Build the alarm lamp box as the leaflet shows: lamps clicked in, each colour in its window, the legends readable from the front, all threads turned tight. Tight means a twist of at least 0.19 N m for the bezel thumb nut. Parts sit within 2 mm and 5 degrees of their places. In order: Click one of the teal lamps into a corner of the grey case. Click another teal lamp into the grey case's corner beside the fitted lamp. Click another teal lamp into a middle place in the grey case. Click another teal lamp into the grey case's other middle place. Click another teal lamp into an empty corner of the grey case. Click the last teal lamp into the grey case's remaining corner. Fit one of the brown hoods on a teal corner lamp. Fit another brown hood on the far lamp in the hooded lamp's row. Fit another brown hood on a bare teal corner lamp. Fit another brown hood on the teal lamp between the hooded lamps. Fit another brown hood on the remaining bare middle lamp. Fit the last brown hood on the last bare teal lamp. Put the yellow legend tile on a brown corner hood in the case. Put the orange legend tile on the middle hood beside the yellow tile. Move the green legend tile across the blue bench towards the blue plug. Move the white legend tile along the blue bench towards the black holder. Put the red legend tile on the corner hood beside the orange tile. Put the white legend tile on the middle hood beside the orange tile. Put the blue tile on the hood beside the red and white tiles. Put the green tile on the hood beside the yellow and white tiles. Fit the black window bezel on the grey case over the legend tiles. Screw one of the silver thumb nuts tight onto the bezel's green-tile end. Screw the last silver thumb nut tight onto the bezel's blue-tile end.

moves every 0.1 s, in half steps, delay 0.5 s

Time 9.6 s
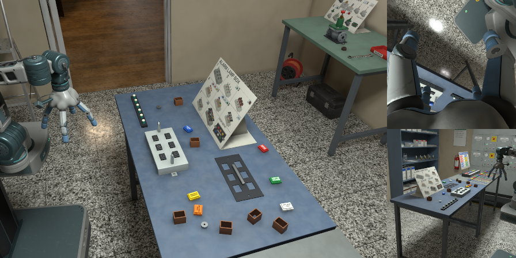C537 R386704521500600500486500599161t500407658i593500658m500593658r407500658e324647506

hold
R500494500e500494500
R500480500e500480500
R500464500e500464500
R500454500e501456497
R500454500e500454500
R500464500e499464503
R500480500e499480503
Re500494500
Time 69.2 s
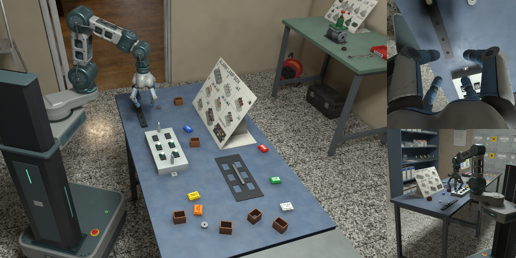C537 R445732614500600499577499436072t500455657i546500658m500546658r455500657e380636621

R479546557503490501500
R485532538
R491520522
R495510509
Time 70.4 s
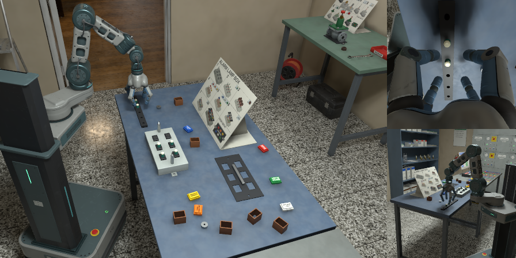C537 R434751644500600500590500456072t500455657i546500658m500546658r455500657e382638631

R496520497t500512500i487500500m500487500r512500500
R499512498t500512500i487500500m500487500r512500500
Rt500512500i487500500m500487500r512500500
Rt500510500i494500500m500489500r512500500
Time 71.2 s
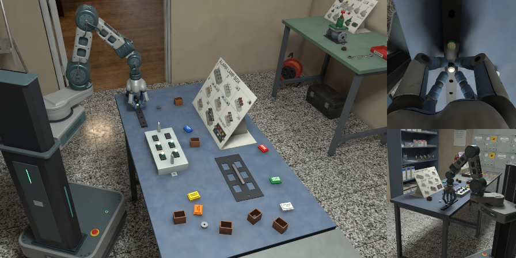C537 R432758643500600500590500456021t500480658i520500658m500520658r479500658e385639632

R500488500t500515492i479500487m500477487r520500488
R504476498
R517458489
R534442479
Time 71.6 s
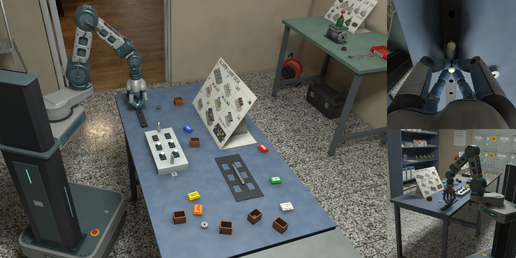C537 R432757643500600500590500457013t500485658i515500659m500516658r484500658e385639632

R550430469
R556426464500498500500
R561428457498486501500
R562432450498474501500
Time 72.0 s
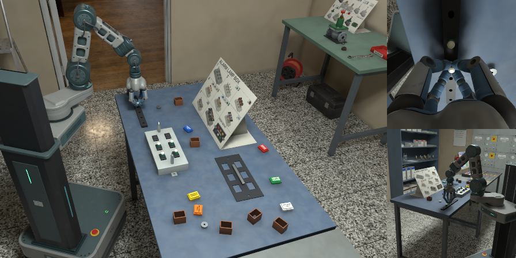C537 R434752642501600500590499457010t500486657i514500657m500515657r485500657e382638631

R562440441501468502500
R564446435501464502500
R564456427500464500500
R562468421500464500500
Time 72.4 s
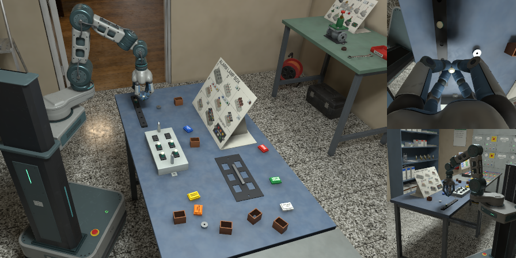C537 R445737635501600500592499460010t500486657i514500657m500515657r485500657e382637627

R556484415500464500500
R554496409500464500500
R549512408499464498500
R541524407499464498500
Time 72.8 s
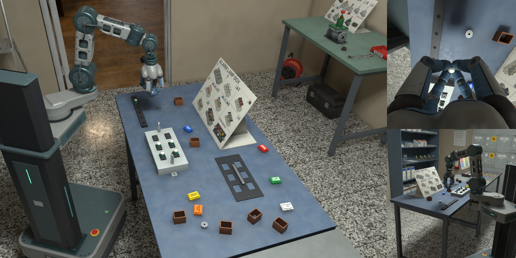C537 R458725621500600500599500484010t500486657i514500657m500515657r485500657e390637620

R531536409499466498500
R526546412500468500500
R521556414500480500500
R514560420497492499500
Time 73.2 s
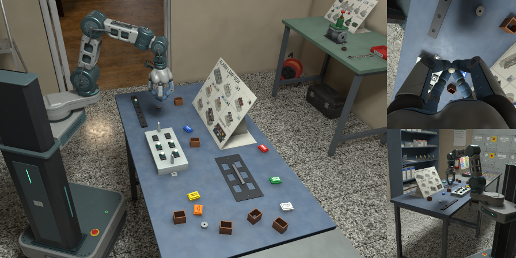C537 R470724603500600500599500510010t500486657i514500657m500515657r485500657e401640611

R508552434
R503542452
R500530469
R500518482
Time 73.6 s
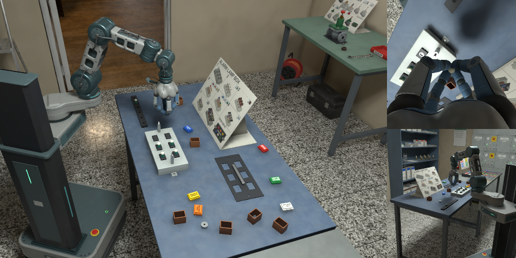C537 R476734584499600501595500531010t500486657i514500657m500515657r485500657e411643600

R500508491
hold
hold
hold
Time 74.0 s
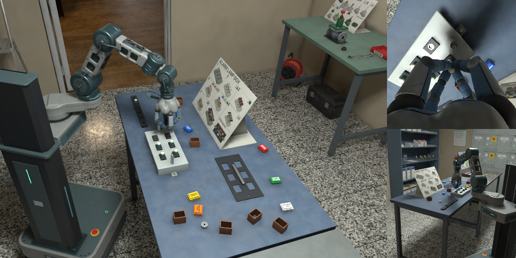C537 R477743573500600500595500532010t500486657i514500657m500515657r485500657e416646594

R499506503502500499500
R499514503503500501500
R499514503
R501510502
R500508500
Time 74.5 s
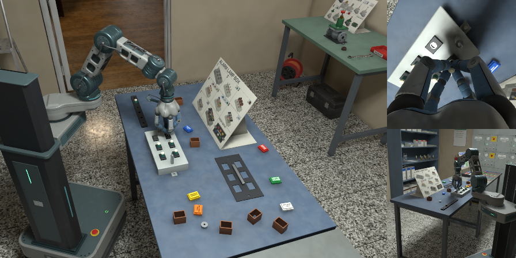C537 R477744571500600499595500532010t500486657i514500657m500515657r485500657e416646593

R500508500
R500508500
R500508500
R500506500
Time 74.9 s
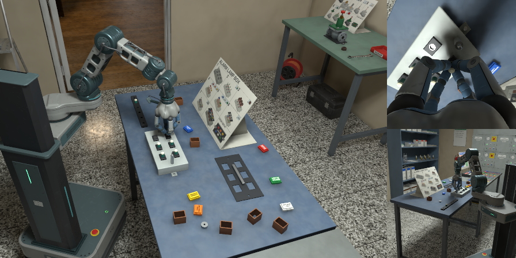C537 R477747572500600500595500532010t500486657i514500657m500515657r485500657e417647592

hold
Rt500513493m499478487
hold
hold
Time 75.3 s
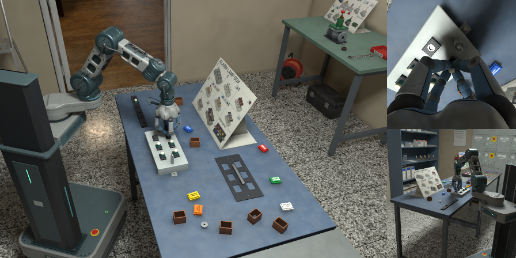C537 R477748572500600500595500532010t500486657i514500657m500515657r485500657e418648592

R500508500
R500512500
R500516500m499478487
R500520500m499478487
R500520500m499479487
R501518502
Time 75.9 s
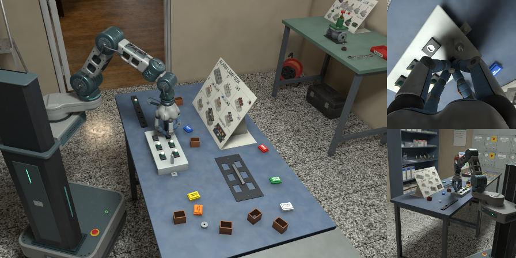C537 R477749572500600500595500532010t500486657i514500657m500515657r485500657e418648592

R501510502
R501502502
R501496502
R500492500
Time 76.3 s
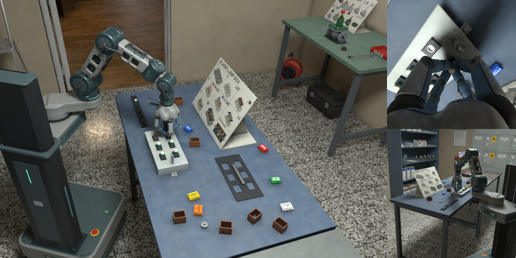C537 R477749572500600500595500532010t500486657i514500657m500514657r486500656e418648592

R500492500
hold
hold
R500490500t500507497i489500495m500489495r510500495
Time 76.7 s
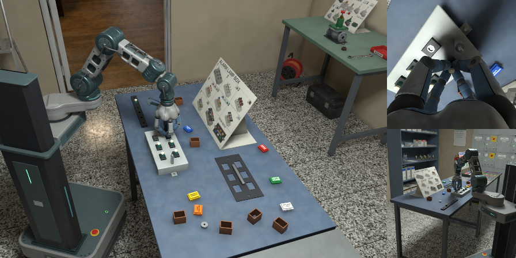C537 R477749572500600500595500532010t500486657i514500657m500515657r485500657e418648592

Rt500501500i499500500m500500499r500500499
Rt500498500i502500500m500502500r498500500
R501488502t500496499i504500499m500504499r496500499
R500476500t500489499i511500499m500510500r489500500
R497462504t500478500i522500500m500522501r478500501
R485442523500494500500t500474501i526500500m500526501r474500501
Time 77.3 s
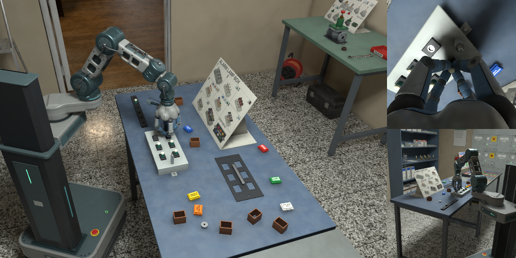C537 R477749572500600500595500532011t500485657i515500658m500515657r485500657e418648592

R473432549500488500500i520500500e451470528
R461442570500484500500
R455460582501484502500
R451474591501484502500
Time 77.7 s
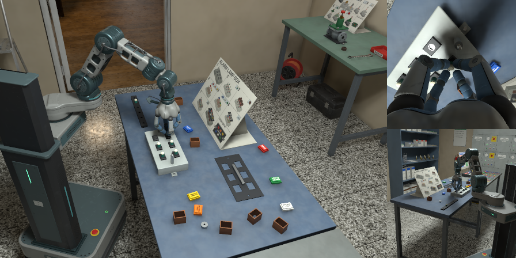C537 R477744572500600500595500532025t500478657i522500657m500522657r478500657e416646593

R448480594501484502500
R448486594501484502500
R448492594501486502500
R448498594500486500500
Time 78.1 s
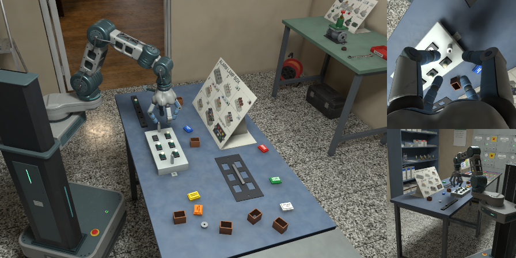C537 R471732583501600500592499540070t500455658i544500657m500544658r456500657e404640601

R448502594500484500500
R450506593501484502500
R450510593501484502500
R449516592501484502500
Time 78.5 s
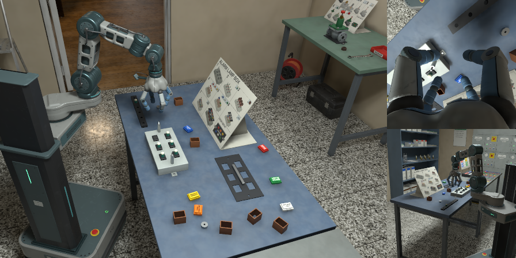C537 R460728602500600500586500550072t500455658i545500657m500545658r455500657e391637611

R449520592501486502500
R451526591500486500500
R452536588500484500500
R453548583502484499500
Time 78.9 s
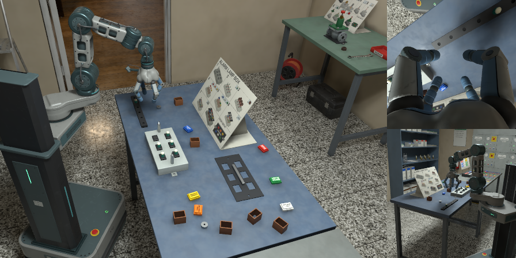C537 R449729622500600500580500560072t500455658i545500657m500545658r455500657e381636618

R460556573503484501500
R472556552501484502500
R484550530500484500500
R493538512502486499500
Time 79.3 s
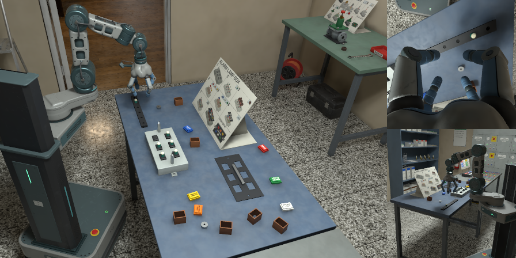C537 R438734641500600500573500568072t500455658i545500657m500545658r455500657e376636624

R497524504502486499500
R500512500
hold
hold
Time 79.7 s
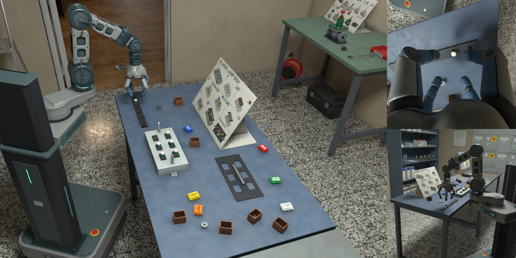C537 R431745655499600500565501576072t500455658i545500657m500545658r455500657e380637630

hold
R494512496t500513500i488500500m500487500r512500500
R488526494
R488532494t500513500i488500500m500487500r512500500
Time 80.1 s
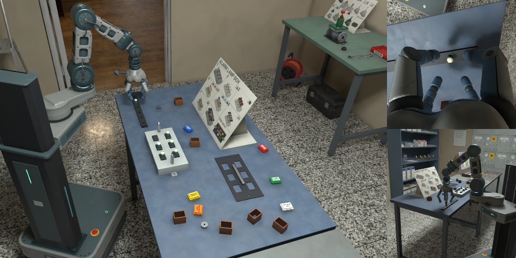C537 R430750656500600500559500581072t500455658i545500657m500545658r455500657e381637631

R494530496t500513500i488500500m500487500r512500500
R496522497t500513500i488500500m500487500r512500500
R499512498t500513500i488500500m500487500r512500500
Rt500512499i488500500m500486499r512500500
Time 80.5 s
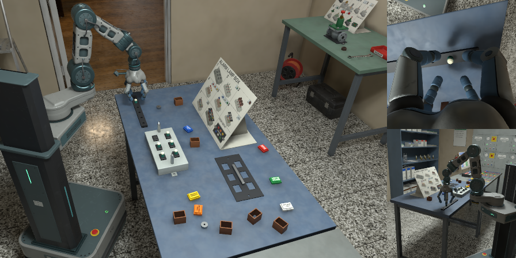C537 R429753655500600500559500581054t500464658i538500658m500537658r462500658e382637632

Rt500506499i488500500m500493499r512500500
Rt500505500i495500500m500494500r506500500
Rt500501500i495500500m500499500r505500500
Rt500506497i493500496m500490496r507500496
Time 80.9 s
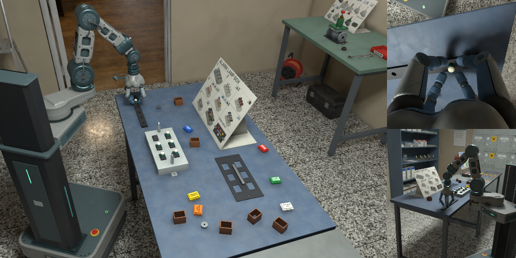C537 R428758655500600500559500581025t500479658i524500658m500523658r476500658e385638633

R501498502t500511493i485500491m500483490r515500491
R501488502t500513493i482500489m500479488r518500489
R498476496t500513493i481500489m500479487r518500489
R489458481500504500500i481500489m500478487r518500489
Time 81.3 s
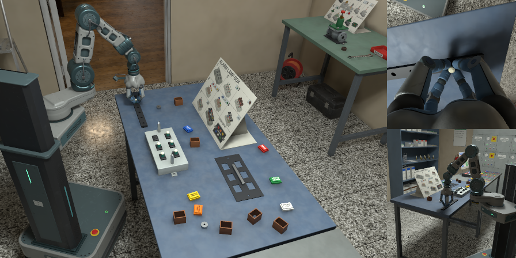C537 R428757654500600500559500581013t500485658i517500658m500517659r484500658e385638633

R479444461500510500500t500513493
R485442436500514500500
R495448416498516501500
R508460403499516503500
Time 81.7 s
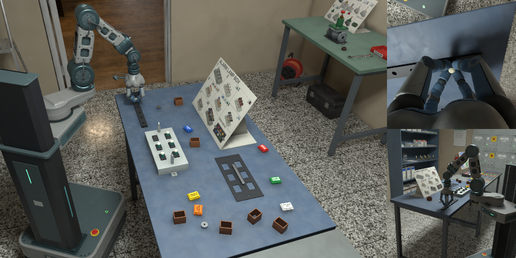C537 R428755654500600501559500581010t500486657i515500657m500515658r486500657e383638632

R517468398499516503500
R525476397498516501500
R530482397498516501500
R533486398498516501500
